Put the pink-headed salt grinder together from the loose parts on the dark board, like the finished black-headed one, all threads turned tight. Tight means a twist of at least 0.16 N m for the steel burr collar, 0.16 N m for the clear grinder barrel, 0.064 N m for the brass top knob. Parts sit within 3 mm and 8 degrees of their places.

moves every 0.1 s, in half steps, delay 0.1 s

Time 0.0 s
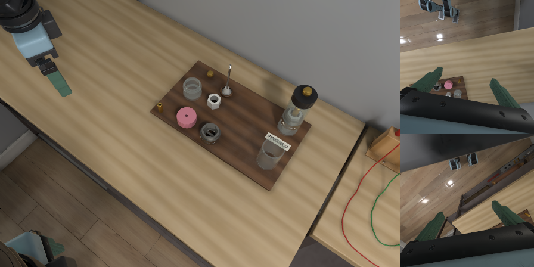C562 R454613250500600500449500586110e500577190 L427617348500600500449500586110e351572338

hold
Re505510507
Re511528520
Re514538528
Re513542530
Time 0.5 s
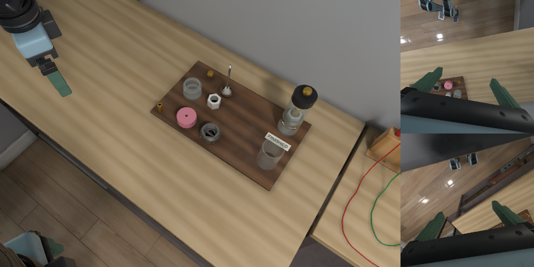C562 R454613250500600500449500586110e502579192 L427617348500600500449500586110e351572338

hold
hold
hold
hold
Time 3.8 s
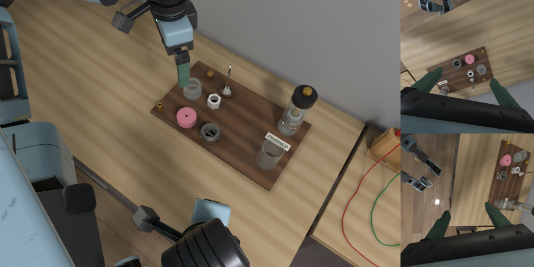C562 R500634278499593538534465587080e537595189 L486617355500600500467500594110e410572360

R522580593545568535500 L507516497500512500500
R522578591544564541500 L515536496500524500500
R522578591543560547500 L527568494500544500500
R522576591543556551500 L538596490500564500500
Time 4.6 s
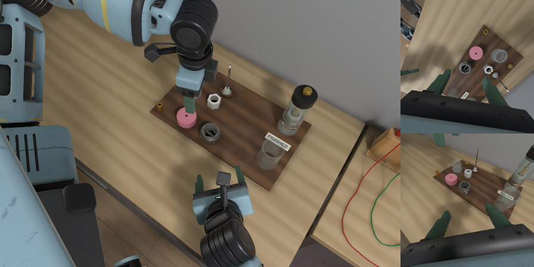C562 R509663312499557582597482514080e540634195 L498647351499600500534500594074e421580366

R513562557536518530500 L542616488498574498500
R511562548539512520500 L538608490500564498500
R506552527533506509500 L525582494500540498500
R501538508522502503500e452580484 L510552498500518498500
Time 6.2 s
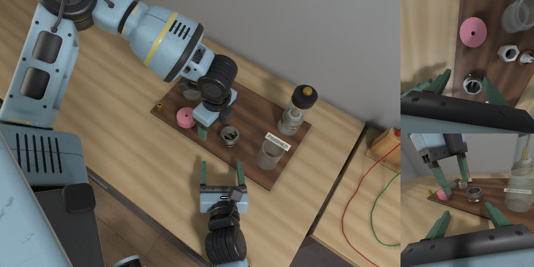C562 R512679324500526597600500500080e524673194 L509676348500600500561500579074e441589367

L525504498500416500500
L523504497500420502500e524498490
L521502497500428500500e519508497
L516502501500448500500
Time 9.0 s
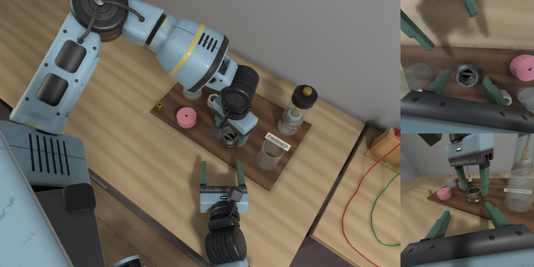C562 R512679324500526597600500500080e524673194 L520685346499600500432500574074e455594364

hold
hold
L500500500500500498472
hold
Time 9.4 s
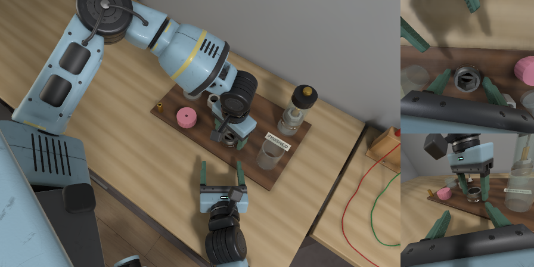C562 R512679324500526597600500500080e524673194 L520687346500600500432500574074e455595364

hold
hold
hold
hold
L500484502500498500500
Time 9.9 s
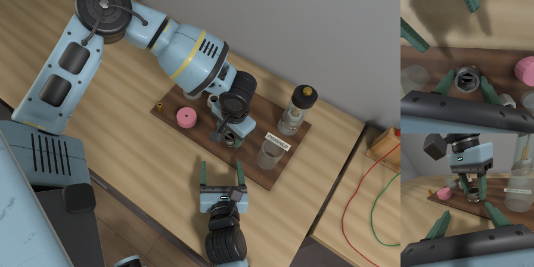C562 R512679324500526597600500500080e524673194 L520687346500600500432500574057e455595364

L497468506500492500500
L489454517500470500500
L480446527500446502500
R500500500 L472448538500426502500
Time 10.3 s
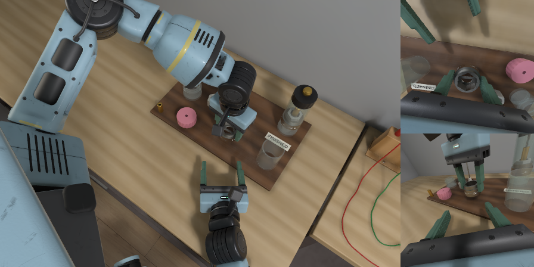C562 R512679324500526597600500500080e524673194 L518678349500600500418500557057e449591364

L466454547500414500500
L464466551500410500500
L463476553500408500500
L461484557502408502500
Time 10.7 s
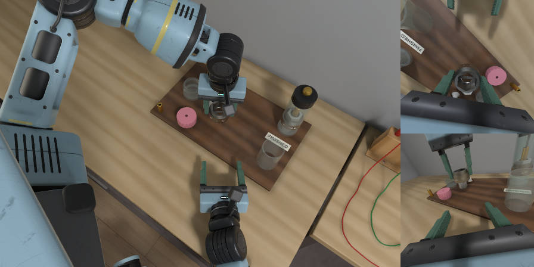C562 R512679324500526597600500500080e524673194 L511670360501600500400501494057e439587366

L458490558502408502500
L458494560500408500500
L458498560500410500500
L458498560500410500500
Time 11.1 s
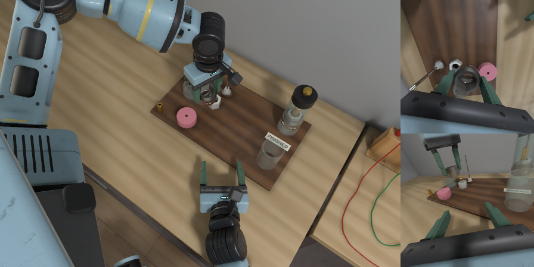C562 R512679324500526597600500500080e524673194 L503669372500600500421500438057e432586367

L460500559500412502500
L466500549502426502500
L472502538502442500500
L484508524500464500500
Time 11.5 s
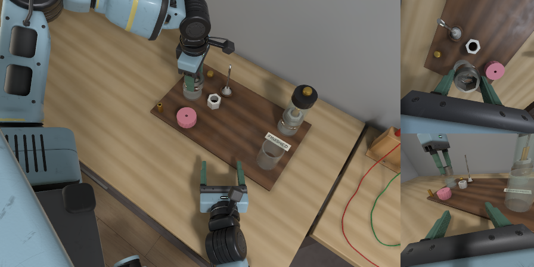C562 R512679324500526597600500500080e524673194 L495669383500600500470500405057e425586368

L492516511500484500500
hold
L500504500500498500500
hold
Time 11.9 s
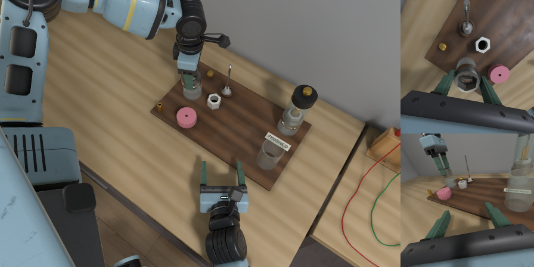C562 R512679324500526597600500500080e524673194 L493671386500600500482500402057e424587369

hold
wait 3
L500500500502502502500
L502504500501500506500
L504508501500500510500
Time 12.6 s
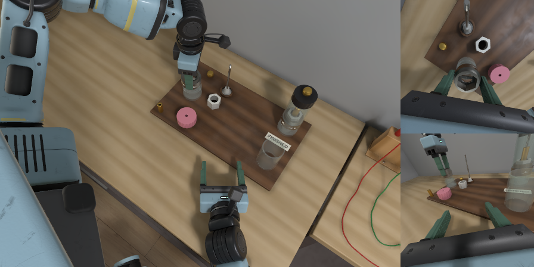C562 R512679324500526597600500500080e524673194 L493672386498600500482500402057e426586369

L506508501502500510500
L506508501503500509500
L504508501501500506500
L502506500
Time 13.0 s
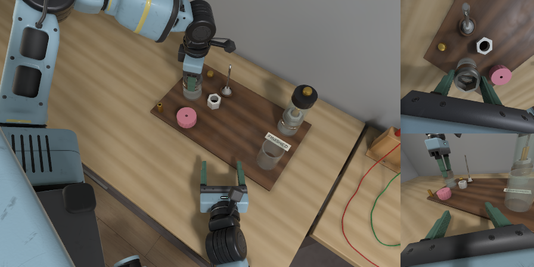C562 R512679324500526597600500500080e524673194 L495673386492600502482500402057e431586368

L498504500
L494502501
L494502501499500492500
L496502501497500483500
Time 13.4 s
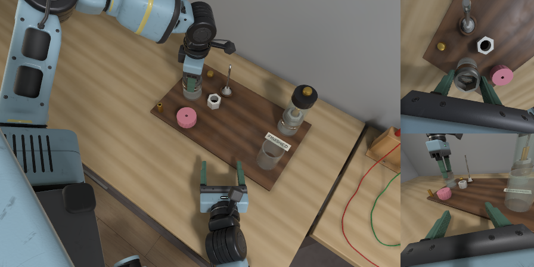C562 R512679324500526597600500500080e524673194 L494674386492600502482500402057e432586368

L496504501498500486500
L498508500499500494500
hold
hold
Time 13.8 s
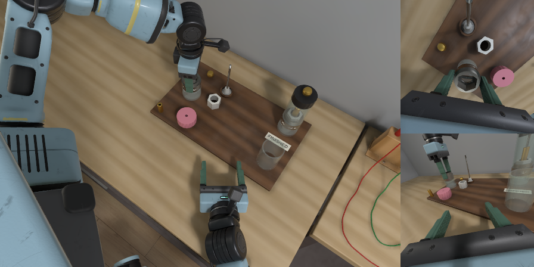C562 R512679324500526597600500500080e524673194 L493675386500600500482500402057e425588370

L500502500
hold
hold
L500502498500536500500
L500504498500584500500
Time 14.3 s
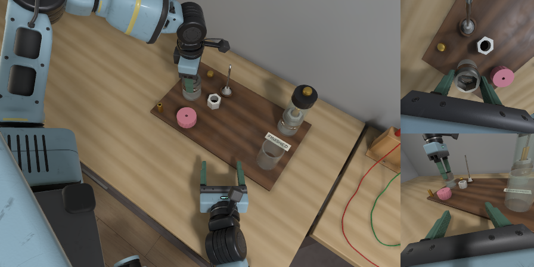C562 R512679324500526597600500500080e524673194 L493676386500600501472501404057e425589370

L500504498498612500500
L498504500498618500500
L498504500500618500500
L498504500500620500500
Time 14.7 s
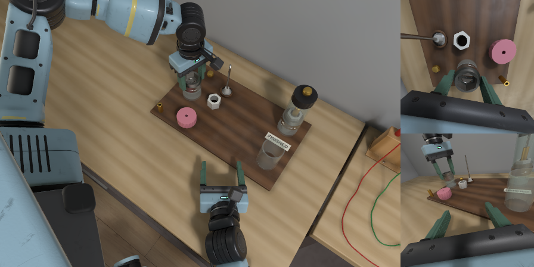C562 R512679324500526597600500500080e524673194 L493676386500600501409500458057e422594372

L500504500500620500500
L500504500500618500500
L498504500500620500500
L498504502498620500500
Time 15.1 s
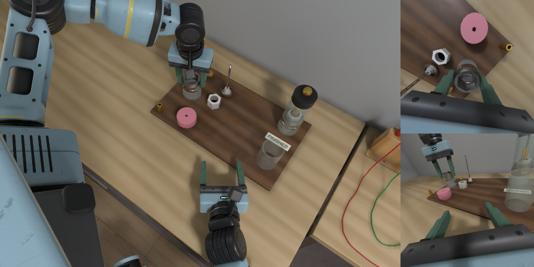C562 R512679324500526597600500500080e524673194 L493676386500600501406500533057e421597373

L498504502500620500500
L500504502500620500500
L500504502500622500500
L500502502500620500500
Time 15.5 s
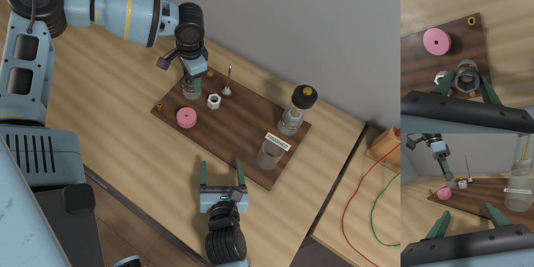C562 R512679324500526597600500500080e524673194 L493676386500600500467500595057e419600374

L500502502500618500500
L500502502500618500500
L502502502500618500500
L502502500500618500500
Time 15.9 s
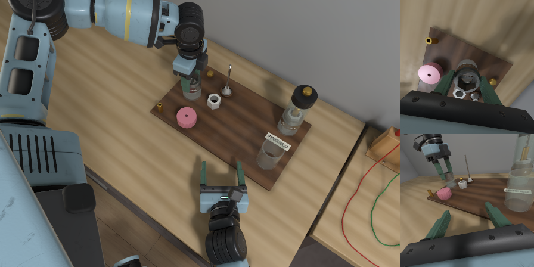C562 R512679324500526597600500500080e524673194 L493676386500600500553500585057e419602375

L502502500500618500500
L502502500500620500500
L502502500500620500500
L500502500500618500500
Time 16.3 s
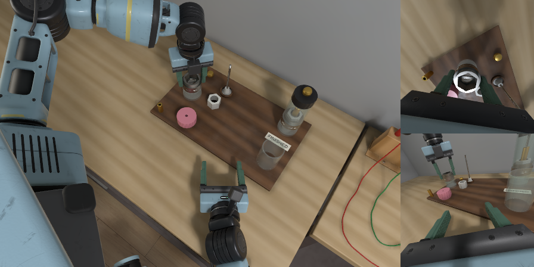C562 R512679324500526597600500500080e524673194 L493676387500600500599500512057e419604375

L500502500498618500500
L500504500500618500500
L502504500500620498500
L500502500500618498500
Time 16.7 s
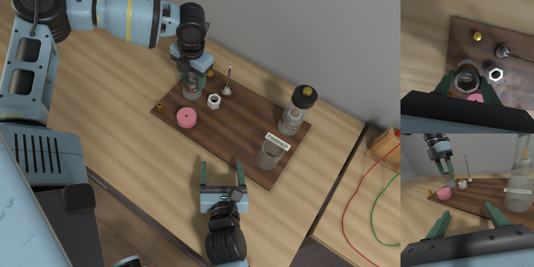C562 R512679324500526597600500500080e524673194 L493676386500600500572501430057e419605376

L500502500500584500500
L500502500500538500500
hold
hold
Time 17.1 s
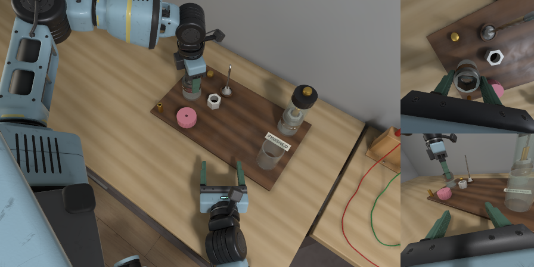C562 R512679324500526597600500500080e524673194 L493676386500600500530501405057e419605376

L502486500498494500500
L502470498498486500500
L505454497500464500500
L503452492502440500500e496490497
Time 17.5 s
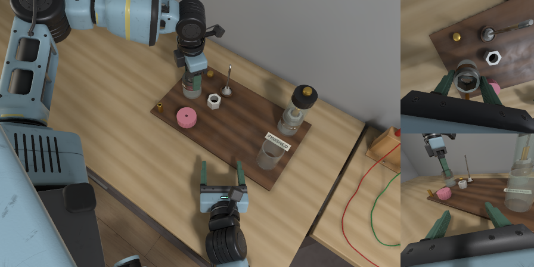C562 R512679324500526597600500500080e524673194 L494672386500600499538500408057e419605376

L506458487502420500500
L507472481500408500500
L512480476500404500500
L512486474500404500500
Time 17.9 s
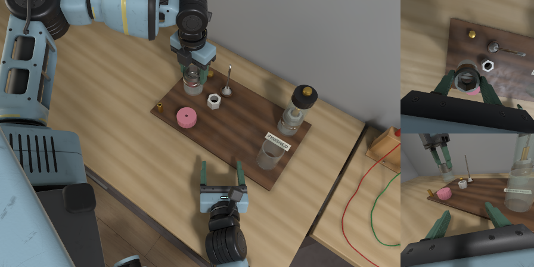C562 R512679324500526597600500500080e524673194 L495665383500600500585500447057e419602375

L515490472500406500500
L515494470500404500500
L515496468500404500500
L513496466498404502500
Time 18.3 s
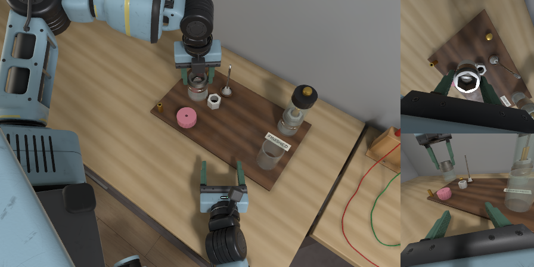C562 R512679324500526597600500500080e524673194 L499663376500600500597500524057e422596373

L515496466498404500500
L515496468500402500500
L515498468500404500500
L515498466500404502500
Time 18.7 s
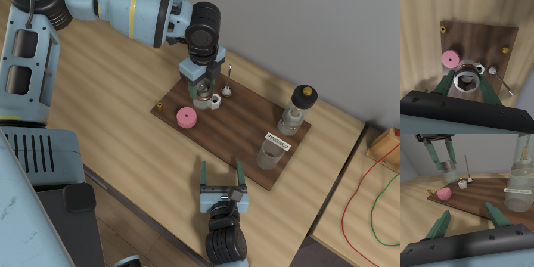C562 R512679324500526597600500500080e524673194 L501663370500600500564500577057e425593371

L515500466500404502500e522480489
L515500466500402500500
L515502466500402500500
L515502468500404500500
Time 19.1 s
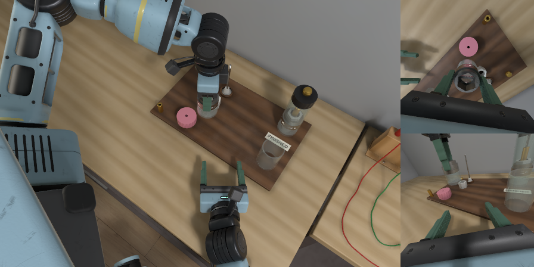C562 R512679324500526597600500500080e524673194 L505663362500600500497500600057e430588369

L515504468500404500500
L515504468500402500500
L515506470500404500500
L515508470500404500500
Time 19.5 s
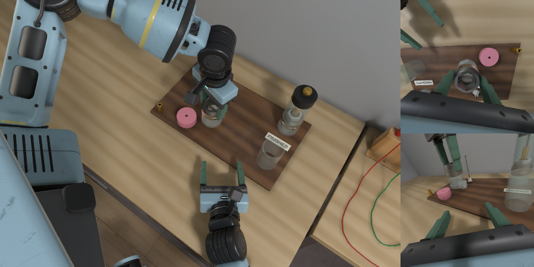C562 R512679324500526597600500500080e524673194 L508665355500600500431500572057e436582364

L513510470500408500500
L513510472500408500500e525486482
L513512472500408500500e524500492
L512516474500408500500e520512501
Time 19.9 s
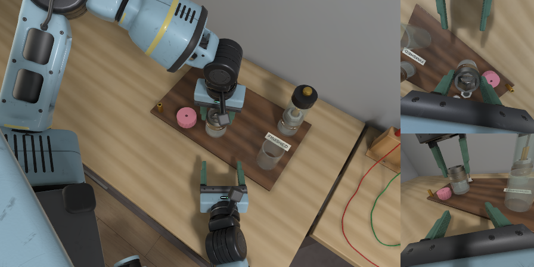C562 R512679324500526597600500500080e524673194 L511667349500600500401500511057e442577359

L512518474500408500500e517526511
L512518474500408500500e519520505
R498502510 L510518477500418500500e518516503
R499504522e482512522 L509518479500434500500e518512499
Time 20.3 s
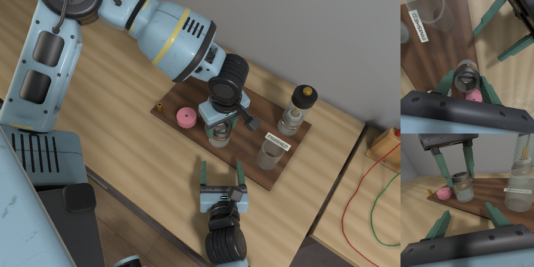C562 R512679324500526597600500500080e524673194 L514671343500600500416500446057e447580360

R499510530e480514527 L506520487500456500500e517508497
R499510532e485504528 L503518494500476500500
R501506522e493498521 L500512498500490500500
Re497498508
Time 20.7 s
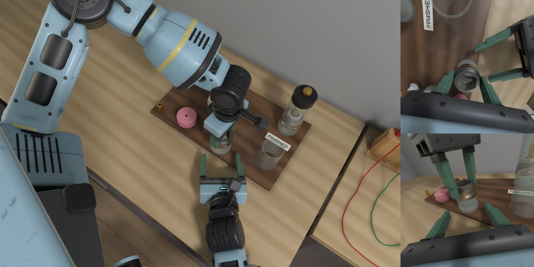C562 R512681331500526597600500500080e521674201 L515676340500600500435500424057e450582359

R500500500
R500500500
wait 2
R500498510
R503498523
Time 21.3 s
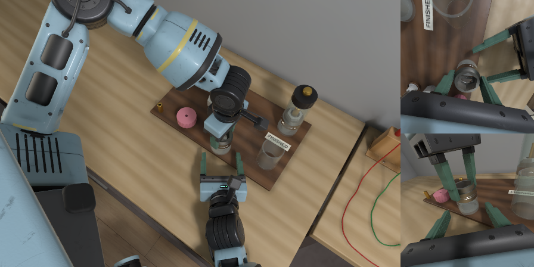C562 R512681331500526597600500500080e521674202 L515676340500600500435500424057e451582359

R502502539
R503506547
R499506542
R499506530
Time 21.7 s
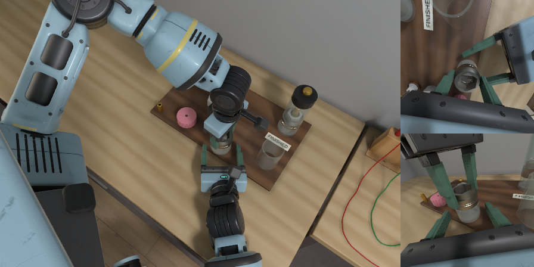C562 R513682339500526597600500500080e519671208 L515676340500600500435500424057e451582359

R500504514
hold
hold
R500500500502500500466
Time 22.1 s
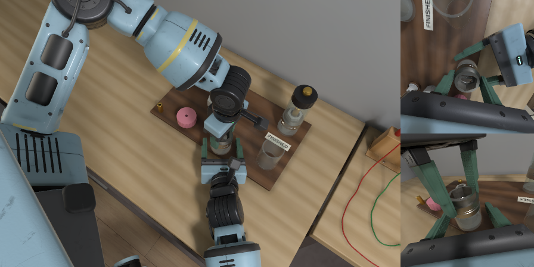C562 R513682343500526597600500500080e518670212 L515676340500600500435500424057e451582359

hold
hold
hold
hold
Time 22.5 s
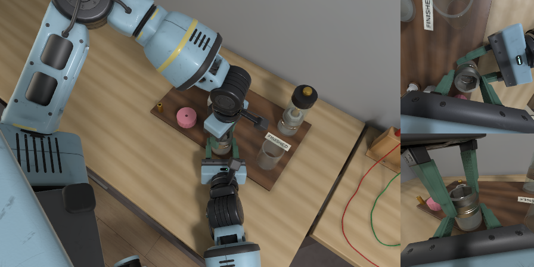C562 R513682343500525597600500500057e518671212 L515676340500600500435500424057e451582359

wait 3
L500500498500546500500e493524517
L498502498500592500500e487540528
L498502500500608500500
L498502502500610500500
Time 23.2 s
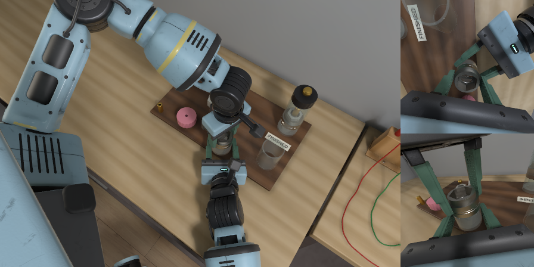C562 R513682343500525597600500500057e518671212 L515676340500600500413500450057e449586362

L498502500500610500500
L498502500498612500500
L498502500498610500500
L498502502500612500500
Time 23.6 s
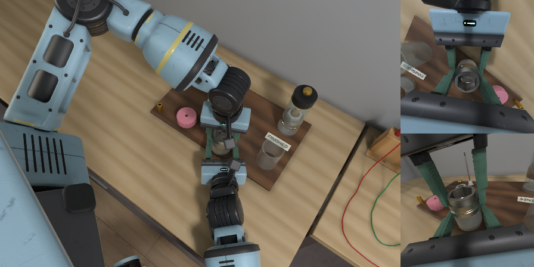C562 R513683343500525597600500500057e518671212 L514676340500600500405500530057e448591365

L500502502500610500500
L500502502500610500500e501522508
L500502502500612500500
L500502502500612500500
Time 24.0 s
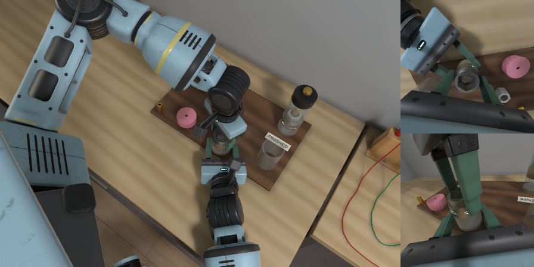C562 R513682343500525597600500500057e518671212 L514676341500600499467501594057e446596368

L500502500502612500500
L500502500502610500500
L502500500500610500500
R498500500498500500500 L502500502500606500500e499516506
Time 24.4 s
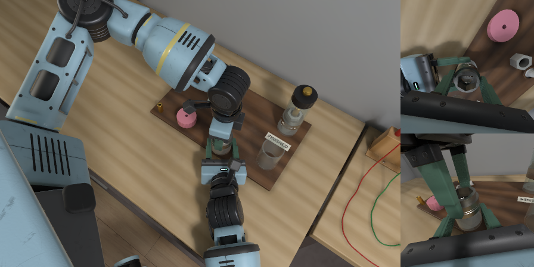C562 R513683343500525597600500500057e518671212 L514677341500600500548500587057e446598369

L502500500500592500500
L502500500500576500500
L502500500500568498500
L502500500500566498500
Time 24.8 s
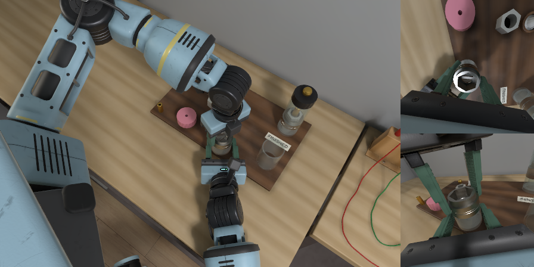C562 R513683343501525597600500499057e517671212 L514677341499600500592501540057e446600369

L502500500500566500500
L502500500500564500500
L502500500500548500500
R500500500500500500500 L500498500500492500500
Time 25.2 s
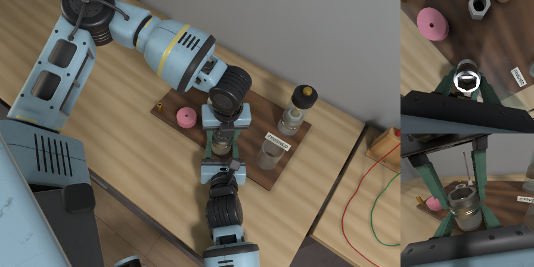C562 R513682343501526597600500499057e517671212 L514677341499600500600501495056e446600369

hold
hold
hold
hold
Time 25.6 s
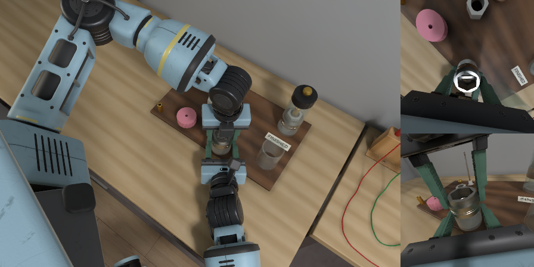C562 R513682343500526597600500500057e518671212 L514677341499600500600501502056e446600369

L500500500500498500510
hold
hold
hold
L500498500
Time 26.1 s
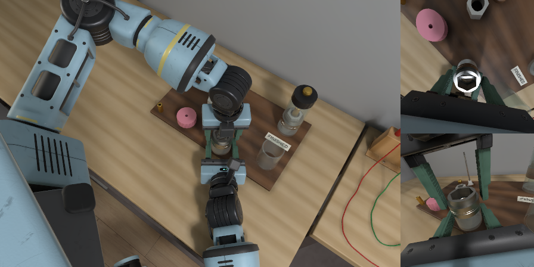C562 R513683343501525597600500499057e517671212 L514677341499600500600501503066e446600369

L499486504
L500470512
L504458539500496500500
L509452570500494500464
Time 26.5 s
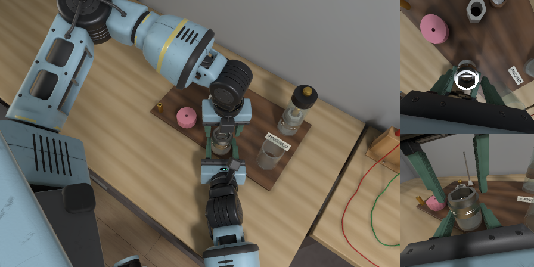C562 R513683343501525597600500499057e517671212 L515672343499600500600501503066e445599369

L511450595500492500500
L512448607500490500500
L513450613500488500500
L513450613500490500500
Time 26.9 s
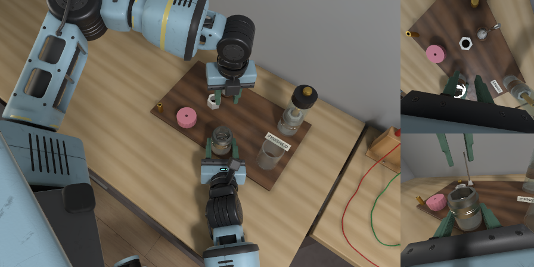C562 R513683343501525597600500499057e517671212 L517661364499600499600501510030e441598370

L512456601502490500500
L511466585502492500500
L507486556
L504506529502498500500
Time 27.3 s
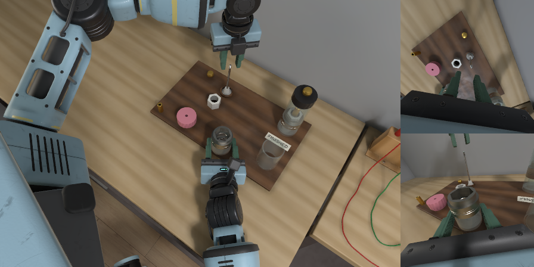C562 R513683343501525597600500499057e517671212 L520653384499600499599501516030e444597369

L500510510
L502504502
L500500500
hold
hold
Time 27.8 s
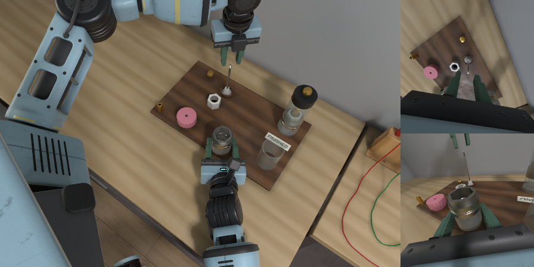C562 R513683343501525597600500499057e517671212 L520654386499600500599501517030e445597369

hold
L502512502e501514504
L502526502e501520506
L500540502e497518506
L500544502498500498500e497514506
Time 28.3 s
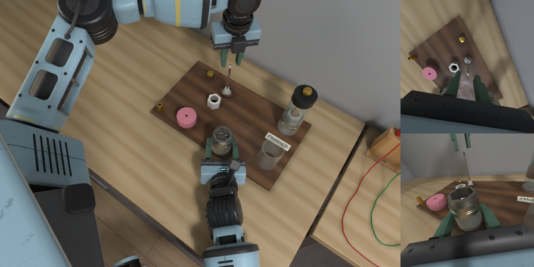C562 R513683343501525597600500499057e517671212 L520657387499600500599501517030e446600369

L500542500
L500532500
L500516500
hold
